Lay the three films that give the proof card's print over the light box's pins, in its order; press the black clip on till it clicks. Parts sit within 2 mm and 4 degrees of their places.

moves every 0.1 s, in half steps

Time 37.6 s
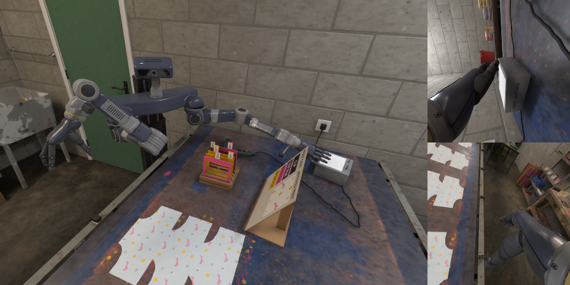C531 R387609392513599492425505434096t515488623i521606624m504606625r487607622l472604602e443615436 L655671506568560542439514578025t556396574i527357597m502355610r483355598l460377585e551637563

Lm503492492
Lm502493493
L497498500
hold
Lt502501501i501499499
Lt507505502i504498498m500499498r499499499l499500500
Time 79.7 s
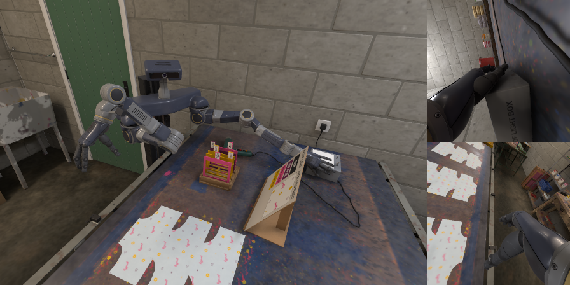C531 R407615399513599494431505428096t515488623i521606624m504606625r487607622l472604602e458620449 L666686501575551541448510585030t569412587i532376613m508357612r480381617l457399601e558636552

L499496571i498507504m493534517
L501498574499482499500t501501500i497509505m492538519
L504498577t499499499i497510505m492542519
L508496573i496512506m491546520
Li496513506m491550520
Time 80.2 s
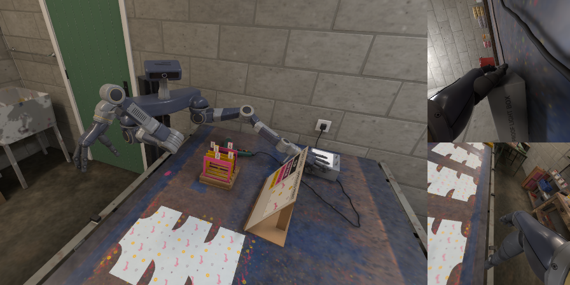C531 R406615399514599494431505428096t515488623i521606624m504606625r487607622l472604602e458620449 L662685505576551540448510585030t569412586i532377613m509357612r480381617l457399601e559632561

Li496513506m491551520
Li496513506
Lm490548517
L521500556500478500500i496510505
hold
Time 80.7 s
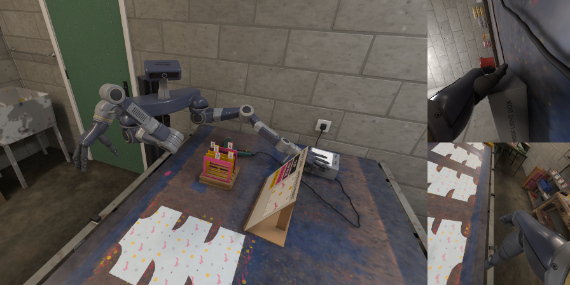C531 R406615399514599494431505428096t515488623i521606624m504606625r487607622l472604602e458620449 L662685506576551540448510585024t569412586i530384617m507363616r480381617l457399601e558632561

Lm491545515
Li497506503
Li498505502
Li499504502
Li499503501
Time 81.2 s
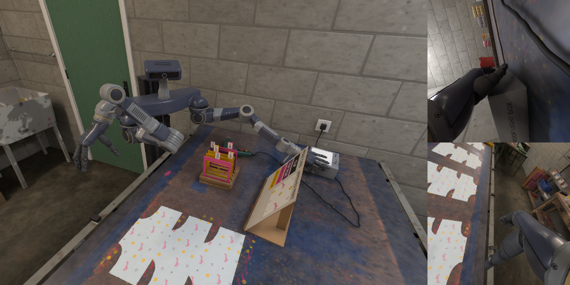C531 R406615399514599494431505428096t515488623i521606624m504606625r487607622l472604602e459620449 L662685507575551541448509585021t569412586i529386618m505366618r480381617l457399601e558632561

Li500502501
Li500501500
Li500499500
Li500499499
L512500553i500498499
L507500556i501498499
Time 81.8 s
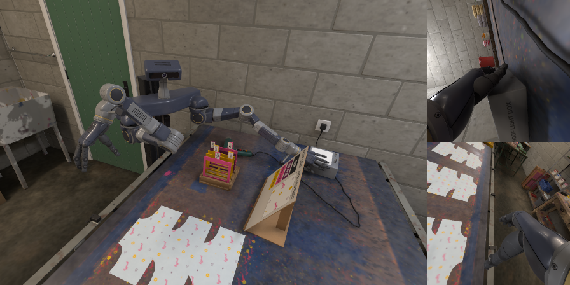C531 R407615399514599494431505428096t515488623i521606624m504606625r487607622l472604602e459620449 L662685507575551541447509584022t569412586i529384617m505365618r480381617l457399601e558632562

L502498557i501498499
L499498557i501498499
L500498554497482500500
L501496547497484500500
L500494524497490503500
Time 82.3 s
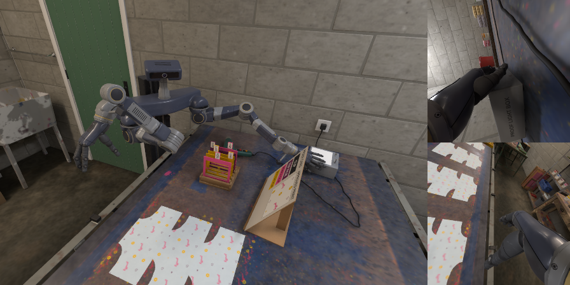C531 R407615399514599494431505428096t515488623i521606624m504606625r487607622l472604602e459620449 L658685509575552541447509585022t569412586i530382616m505368620r480381617l457399601e558630566

L499488501496496504500
L496472498487494506500
L494454505480488510500m496529507
L495444518474482513500m496520504
L494446524471482515500m499506501
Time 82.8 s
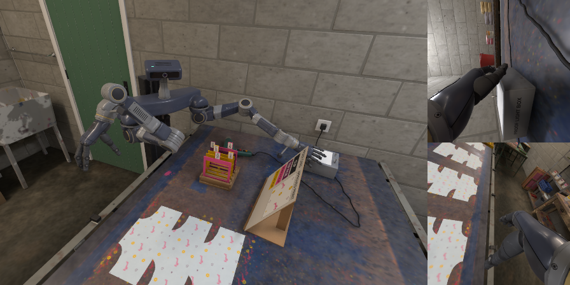C531 R407614400514599493432505427096t515488623i521606624m504606625r487607622l472604602e459620450 L655676509568564535442518580004t569412586i530382616m499405632r480381617l456399601e557625570

L494466514469486514500m504480496e499500520
L503486519470484511500m505475494e500516521
L509500522470484511500m505475492
L508502525470486511500m503486494
L507500526470486511500
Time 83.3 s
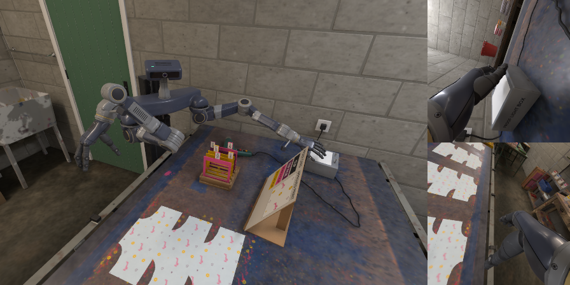C531 R407614400513599494431505427096t515488623i521606624m504606625r487607622l472604602e459620449 L656674513557579523431531566018t569412586i530382616m505376624r480381617l456399601e557627576

L507500523470486511500
L509500522470486511500m501499500
L509500519470486511500
L509498519470486511500
L509496519468486509500
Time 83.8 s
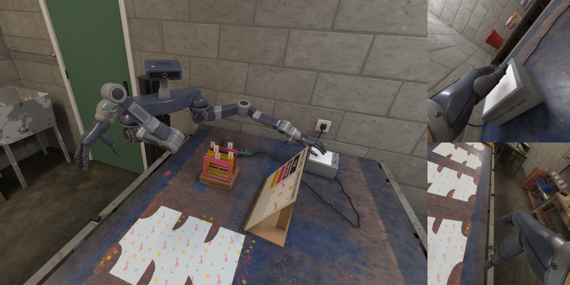C531 R407614400513599493431505428096t515488623i521606624m504606625r487607622l472604602e459620449 L659675518545589503419540542020t569412586i530382616m506373623r480381617l456399601e556632580

L507496520468486509500e501508507
L507496520470486511500e498508507
L509494519470486511500
L510494518470486511500
L512492519470486511500
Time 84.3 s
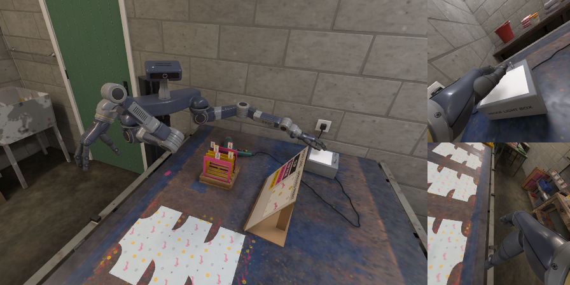C531 R407614400513599493431504428096t515488623i521606624m504606625r487607622l472604602e458620449 L662674522537591481410540518020t569412586i530382616m506373623r480381617l456399601e556635584

L510492520470486511500
L510492520470486511500
L512490519470486511500
L513490521470486511500
L513490523468486509500
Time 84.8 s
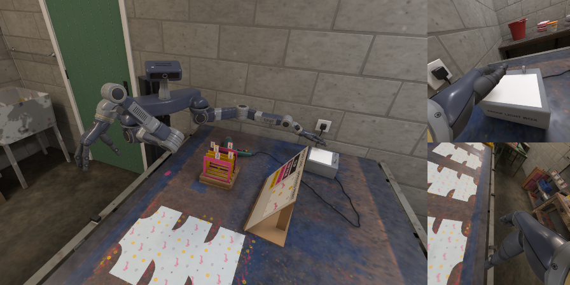C531 R407614400513599493431505428096t515488623i521606624m504606625r487607622l472604602e458620449 L666672527531586459405532494020t569412586i530382616m506373623r480381617l456399601e555640585

L513488523468486509500
L514488525470486511500
L514488525470486511500e506504489
L517488525470486511500
L518492524471486510500
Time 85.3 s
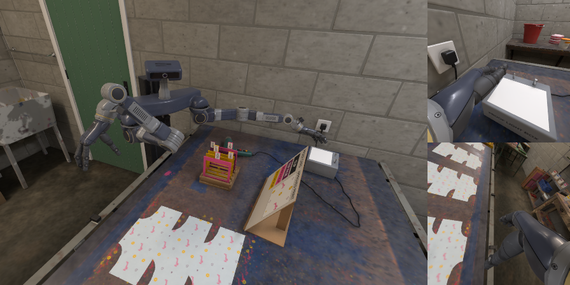C531 R407614400513599493431505428096t515488623i521606624m504606625r487607622l472604602e458620449 L671669534530573439405517474020t569412586i530382616m506373623r480381617l456399601e556643584

L517506519473486508500
L514524509478490506500
L510540496484494503500
L508542491489494502500
L506538492490494501500
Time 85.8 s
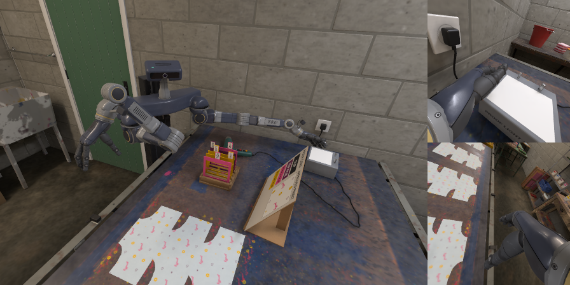C531 R407614400513599493431505428096t515488623i521606624m504606625r487607622l472604602e458620449 L675677534531564430407507465020t569412586i530382616m506373623r480381617l456399601e557649577

L502522496493496501500
hold
hold
L496496501
hold
L496496498
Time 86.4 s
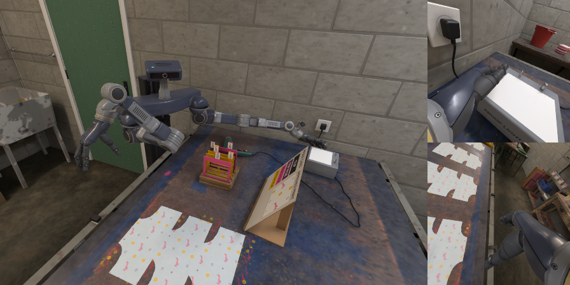C531 R407614400513599493431505428096t515488623i521606624m504606625r487607622l472604602e458620449 L676680534532562428407506463020t569412586i530382616m506373623r480381617l456399601e557650574

L495496491
L494498481
L492498475499502499500
L492498475
L493498477
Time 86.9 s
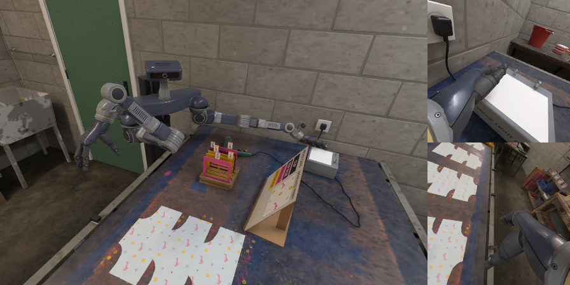C531 R407614400513599493431505428096t515488623i521606624m504606625r487607622l472604602e458620449 L675680528532561428407506464020t569412586i530382616m506373623r480381617l456399601e557651573

L494498476499500499500
L492498473
L491498468m502504502
L489498467m503507504
L484498464499504499500m504510505
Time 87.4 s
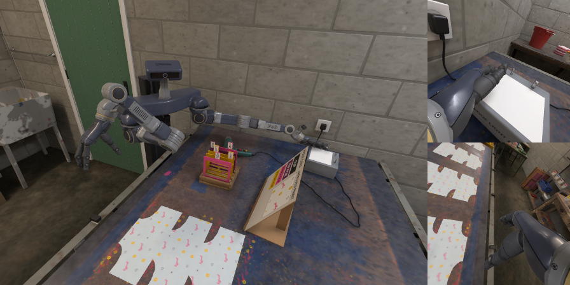C531 R408614401513599493431504427096t515488623i521606624m504606625r487607622l472604602e459620449 L675681525535561429408507461023t569412586i530382616m503366619r479379617l456399601e557651572

L477496462m504511506r501502501
L467496460m505513506r502503501e497498524
L460496458499508501500m505515508e494494527
L456496456m506518509r502505502l501501501
L457496455m507522511r503507504
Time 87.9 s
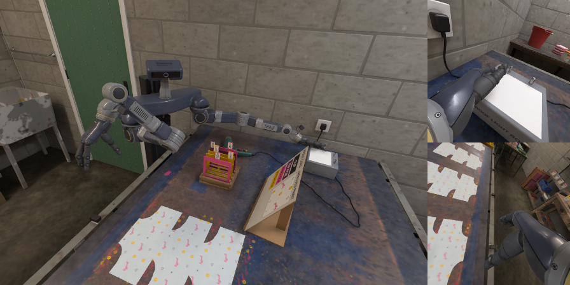C531 R408614401513599493431504427096t515488623i521606624m504606625r487607622l472604602e459620449 L671681524534561428408507462026t569412586i530382616m501361615r479375614l456397600e556650580

L456496453m507526513r503510505
L455494452497510500500m508530514r503511506l501503502
L453494450m508533515r504513507
L452496449m509536516r504514507l501503502
L452496446m509539516r504515507
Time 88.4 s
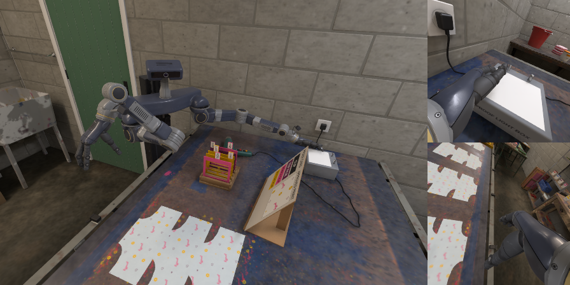C531 R408614401513599493431504427096t515488623i521606624m504606625r487607622l472604602e458620449 L665681522535560428408507461026t569412586i530382616m501361615r480376614l457400602e554647587

L451496445500514500500m509542517r504516507l500501500
L450496443m509544517r504516507l499499499
L450496440m509546517r504516507e498500504
L448496439497516500500m510545515r504515506e498500504
L449498436r504514506e499506501
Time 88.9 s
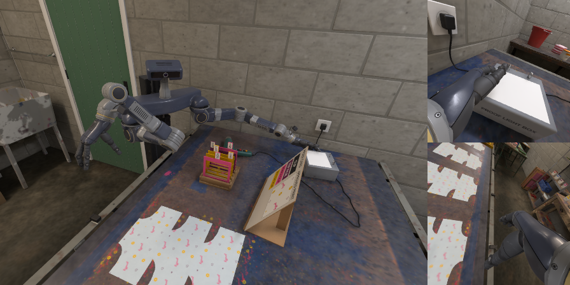C531 R408614401513599493431504427096t515488623i521606624m504606625r487607622l472604602e458620449 L659681520535561429408507461024t569412586i530382616m501365618r481383618l456399602e553646591

L447498435e497504503
L449498433496518501500m511543513r503510504
L449498433m511542513
L447500432497520500500m512542513r503508503
L449500433r502507503
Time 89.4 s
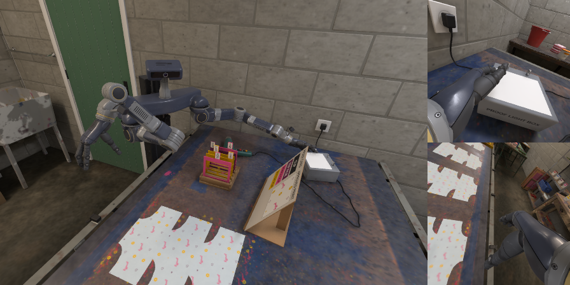C531 R407614401513599493431504427096t515488623i521606624m504606625r487607622l472604602e458620449 L653681517536561429409507460023t569412586i530382616m502366618r482386619l456399602e552647593

L450498432r502505502
L452498433496522501500m513542513r501504502
L458498438r501502501
Lr501501501
L472500447m514542513r500499500
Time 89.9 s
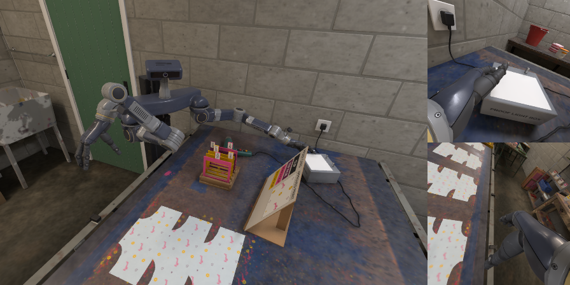C531 R407614401513599493431504427096t515488623i521606624m504606625r487607622l472604602e458620449 L650680514535561429408506461023t569412586i530382616m502366618r482387620l456399602e551649594

Lr500498499
Lm514543513r499498499
L476498452499520499500r499496498
Lm513542512r499496498
Lm513541511r499497498
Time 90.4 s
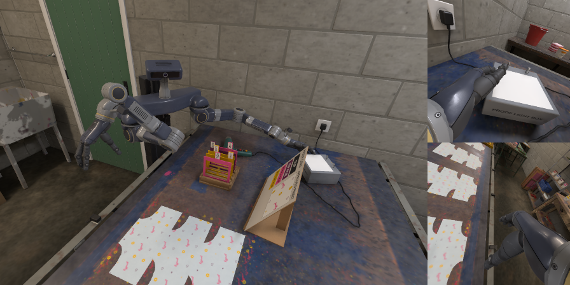C531 R407614401513599493431504427096t515488623i521606624m504606625r487607622l472604602e458620449 L649681513534561429408506461022t569412586i530382616m505369620r481382618l456399602e551650594

hold
hold
hold
hold
Lm510538510
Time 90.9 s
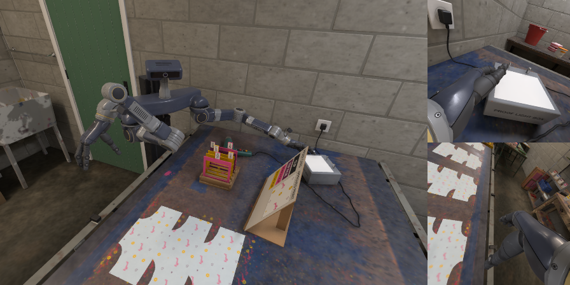C531 R407614401513599493431504428096t515488623i521606624m504606625r487607622l472604602e458620449 L649681513534561428408506462021t569412586i530382616m507371621r481381617l456399602e551649594

Lm510537510
hold
Lm509536510
L479496465
L487494485499514499500m509535510e501484504
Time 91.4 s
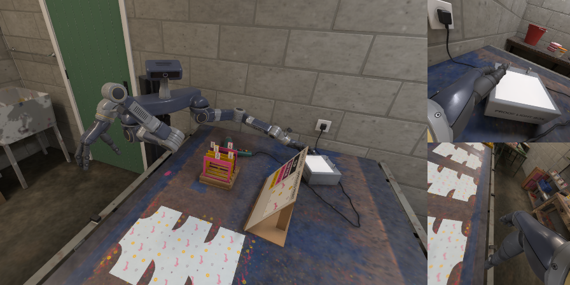C531 R407614400513599493431504427096t515488623i521606624m504606625r487607622l472604602e458620449 L649681513533561428408506462019t569412586i530382616m508374623r481381617l456399602e551649594

L494490502501512499500e499478508
L495480512507512496500e498468513
L492470512513514497500i500501500m504526505r500501501l500501500e499460508
L486460502520518496500m503517502e503450503
L482454495527522495500i500501501m502510501r500502501
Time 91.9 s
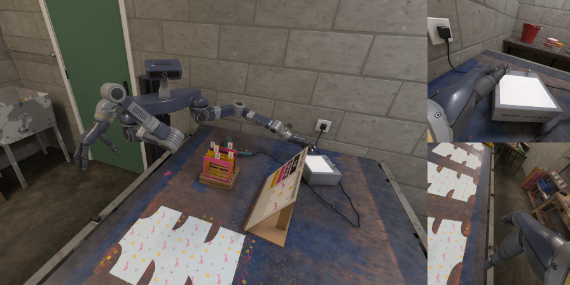C531 R406615400514599493431505428096t515488623i521606624m504606625r487607622l472604602e458620449 L648675517529569434405512472003t569412586i530383616m515405631r481382618l456400602e551640597

L483462496530522495500m496486498l501500500
L486466494529522493500i500501501m493476495l501501501
L488486487527522492500m492475493
L490500480526522487500i500501500m494485495r500501500
L490506474525522486500i500501500
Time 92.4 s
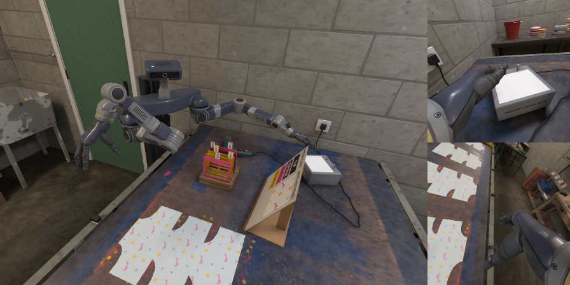C531 R407614400513599493431504428096t515488623i521606624m504606625r487607622l472604602e459620449 L645671514523583449403525497016t569412586i530384617m506377625r481384618l457401603e551632595

L492506473526522487500i500501500m499499499e508488476
L493504477526522487500
L493502477525522486500m500501500r500501501l500501500
L494504478526522487500
L494504478526522487500i500501500
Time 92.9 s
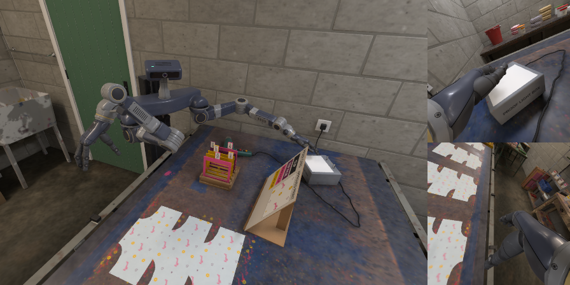C531 R407614400513599493431505428096t515488623i521606624m504606625r487607622l472604602e459620449 L645673508524591467409533525016t569412586i530385617m506378624r481385619l458402603e554630589

L496504480525522486500
L496502480525522486500i500501501m500501501
L497500481526522487500
L498498480526522487500r500501500l500501501
L500498479526522487500i500501500e506496471
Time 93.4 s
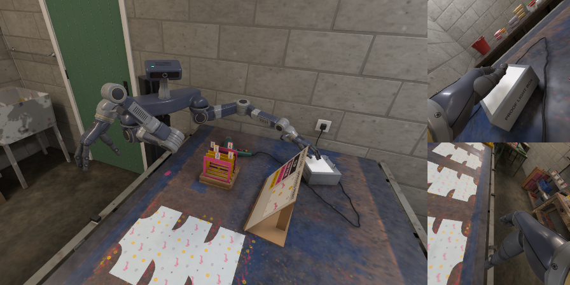C531 R407614400513599493431505428096t515488623i521606624m504606625r487607622l472604602e459620449 L645674503530594484421534552015t569412586i530386618m506379625r481386619l457403603e555630583

L500498479528522486500i500499499r500500499l500501500e508494466
L500496479526522485500i500501500m500501500r500501500l500501500e506500471
L500496479525522486500e505502472
L499494477526522487500r500501501e506500465
L500494476526522487500i500501501m500501500e505500463
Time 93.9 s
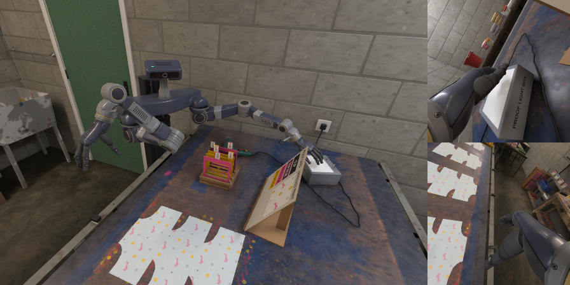C531 R407614400513599493431504428096t515488623i521606624m504606625r487607622l472604602e459620449 L646674497540592501439526575014t569412586i530387618m506380625r481387620l458404603e557629575

L502492475525522486500e505502463
L502492475525522486500i500501500r500501500l501501500e505504461
L502492472526522487500e503502455
L503490470526522487500i500499499m500501501e502500451
L502490469526522487500i500501500r500501501l500500501e499500450
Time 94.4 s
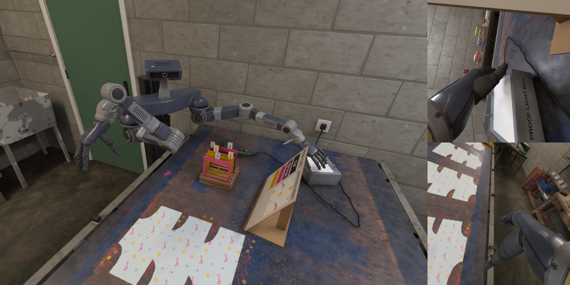C531 R407614400513599493431505428096t515488623i521606624m504606625r487607622l472604602e459620449 L648672490552584513460511591013t569412586i530387618m506381626r481388620l458405603e558629564

L500496470523520487500
L497518476519510491500
L497538484513500494500l500501500
L498544491509496495500
L497538497506494498500
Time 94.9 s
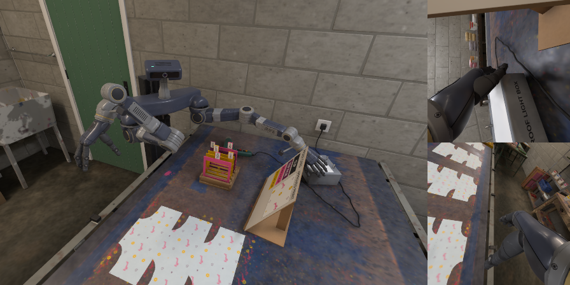C531 R407614400513599493431505428096t515488623i521606624m504606625r487607622l472604602e459620449 L649679485558578523464499593012t569412586i530389619m506381626r481389621l458405604e558632555

L496520501
L496504501
hold
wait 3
L499498501
hold
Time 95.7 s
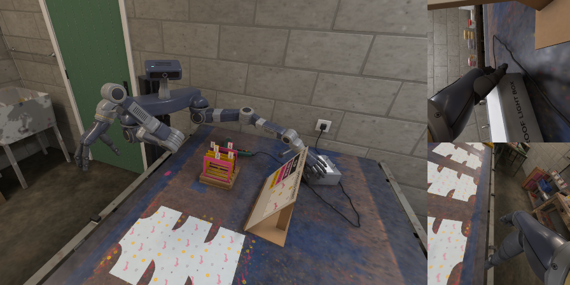C531 R407614400513599493431505428096t515488623i521606624m504606625r487607622l472604602e459620449 L649681485558578524463499593012t569412586i530389619m506381626r481389621l458405604e558633554

L497498500
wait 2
L497498503
L499498511499498499500
L503500521
L504500526500498497500
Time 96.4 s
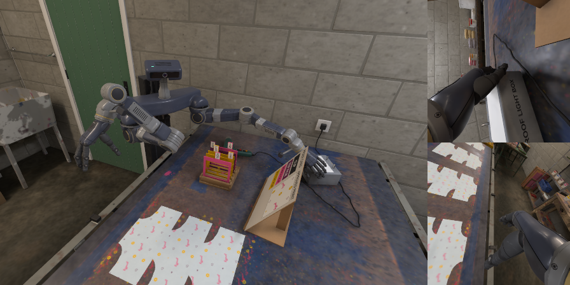C531 R407614400513599494431505428096t515488623i521606624m504606625r487607622l472604602e459620449 L649682487558578524463500593013t569412586i530389619m506380626r481389621l458405604e558633556

L504500529
L502500533501496499500i499502501e500490516
L499500535501492499500i499504502m498507502
L494498538501490499500i498507504m497510504
L488498540501490499500i498510505m497513505
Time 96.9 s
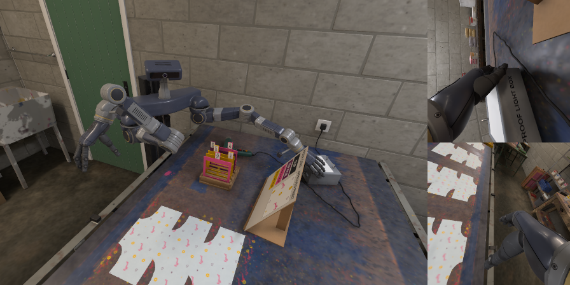C531 R407615399513599494431505428096t515488623i521606624m504606625r487607622l472604602e458620449 L649682489559577525461500592021t569412586i531381615m507372622r481389621l458405604e558630560

L483498544501490499500i498513506m497516506
L485498546500490500500i498515506m496519507
L487498546500490500500i498516506m496522508
L490500546501490499500i497517506m495524509
L499500541501490499500i497517506m494526509
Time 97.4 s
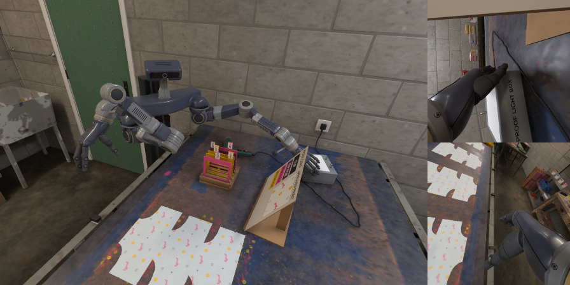C531 R407615399514599494431505428096t515488623i521606624m504606625r487607622l472604602e459620449 L642682494558577527457500590019t569412586i531384617m509371621r481389621l458405604e558626567

Li497517506m494528509
Lm494529509
Li497515505m493530508
L514502531m493530508
L518502514501494501500m493530508
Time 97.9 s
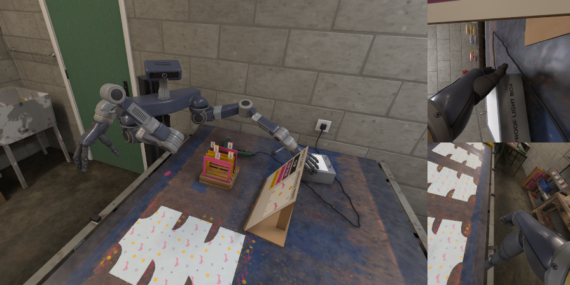C531 R407615399514599494431505428096t515488623i521606624m504606625r487607622l472604602e459620449 L642682493558577526458501591013t569412586i530391620m508377624r481389621l458405604e558626568

L526502496498496504500i497511503m493530507
L540502488496494504500i497506501
L550502487i498500499
L548504497500490500500i501492497m494514503
L542502511500488500500i503489497m495509502
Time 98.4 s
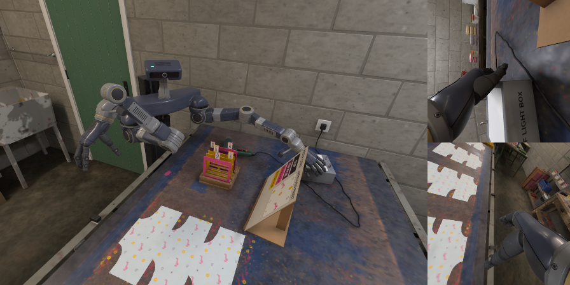C531 R407615400513599494431505427096t515488623i521606624m504606625r487607622l472604602e459620450 L650682487556579524458502591000t569412586i527399622m504395629r481389621l458405604e558633556

L530500524i503490497m495505502
L519500537501490499500m495504501
L516500542501488499500m495503501e498494504
L517500544m495506501
R501498504 L520500547501488499500m494508502
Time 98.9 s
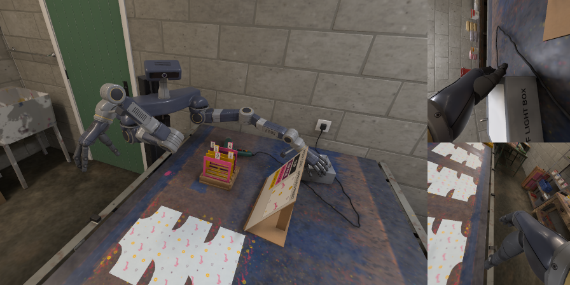C531 R406615400514599494431505428096t515488623i521606624m504606625r487607622l472604602e459620449 L652682489555579525456502590011t569411585i530389619m507383627r481389621l458405604e558633555

L521500551t500501502
L518500556501488499500t500502503
L513500560501486499500t501504504m491513504
L510500563t501505505m490516505
L507502566500488497500t501505505m490519506
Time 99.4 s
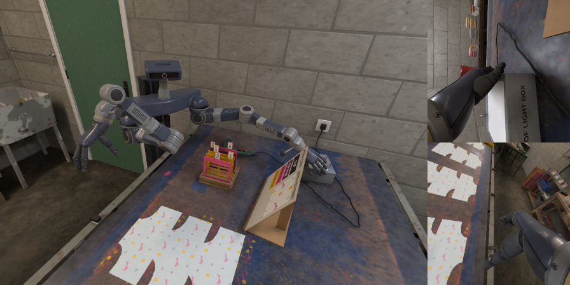C531 R407615399513599494431505428096t515488623i521606624m504606625r487607622l472604602e458620449 L652681492553580527453502588011t565407583i530388618m509374623r481389621l458405604e558631559

L504502568502488496500t503507506m489522507
L504502568503488497500t504508507i499502501m489526508
L504502568503486497500i499503502m489529509e497488530
L504504568502486496500t505509506i499504502m489532510e498486528
L505504565502486496500t504507504i499505502m489535510e497488527
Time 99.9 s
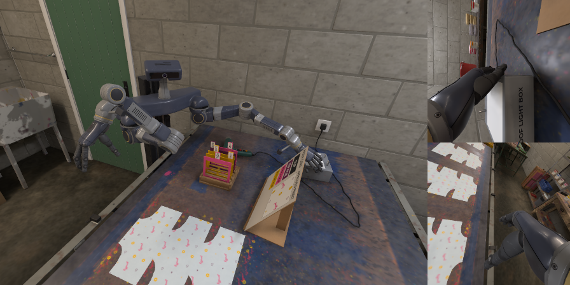C531 R407615399514599494431505428096t515488623i521606624m504606625r487607622l472604602e459620449 L648681498553580529450502587018t566411588i530386618m509369620r481389621l458405604e558628566

L503502567t504506503m488538511e498490525
L503502567500484497500t506506502i499505502m489540511
L505502563t504504501m489543511
L507500550501486499500t500497497m490544510
Lt498495496i500499499m492543508
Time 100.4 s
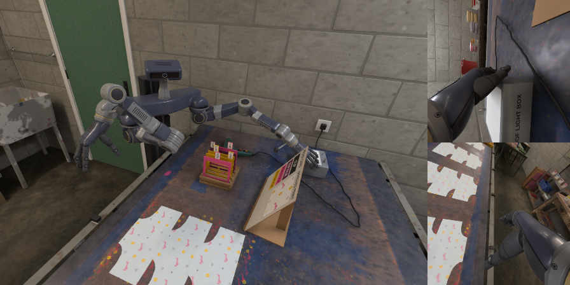C531 R407615400514599494431505428096t515488623i521606624m504606625r487607622l472604602e459620450 L646682505553579530448503586020t572418591i529391620m505374623r481389621l458405604e557625572

L512500535i500498499
Lt498497498i500497499
L512500535
L507498517500490500500
L503492497500494500500
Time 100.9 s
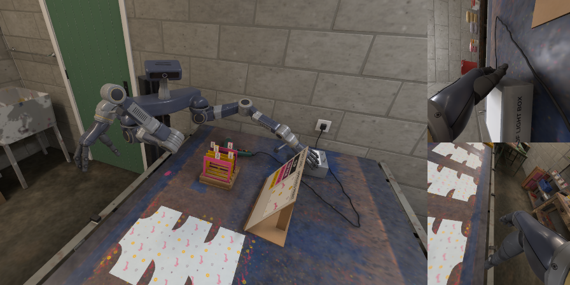C531 R407615400513599494431505428096t515488623i521606624m504606625r487607622l472604602e459620449 L646682503553579529449502586013t569412586i529388619m503380625r481389621l458405604e557626571

L502478490494492500500
L503462492489488502500
L510446502481482503500m496521502
L514446509474476504500m498510501
L518468505474478504500m505481499
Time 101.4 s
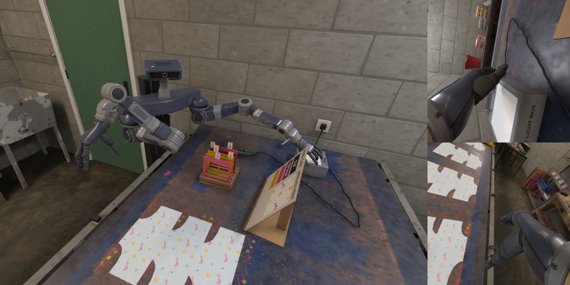C531 R407614401514599493431505427096t515488623i521606624m504606625r487607622l472604602e459620450 L647672501548584523440512579000t569412586i529388619m497414631r481389621l458405604e557624570

L528488510476480503500m507475497
L533500513476480503500m507474496
L534504518474480504500m504484496
L534504518474480501500m502491497
L536504516474482501500
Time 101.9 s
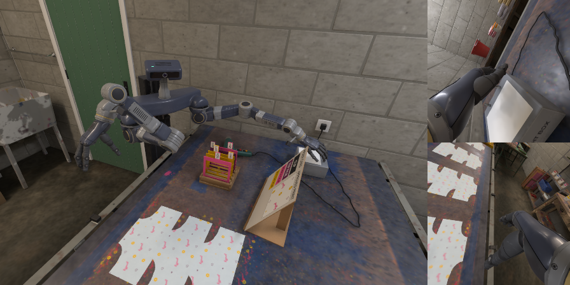C531 R407614400513599494431505427096t515488623i521606624m504606625r487607622l472604602e459620449 L656672504542590512427526563011t569412586i529388619m505384627r481389621l458405604e558629568

L537502515476482503500
L537504518476480503500
L537502515474480501500
L535504515477482501500
L525516510484488500500
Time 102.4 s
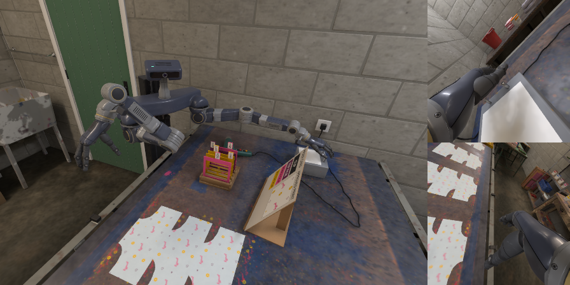C531 R407614400513599493431505428096t515488623i521606624m504606625r487607622l472604602e459620449 L668673508539592496416537539012t569412586i529388619m505381626r481389621l458405604e559636561

L512530505492494499500
L505534503
L499532501499498499500
L497528500
L496526501500500500500
